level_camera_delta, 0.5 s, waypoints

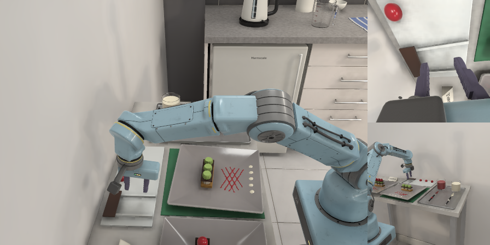R -163 664 638, -13 99 2, 99 13 -7, 40. Camera 728, -1 58 82, 100 2 0

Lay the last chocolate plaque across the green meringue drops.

R433517481500499506500
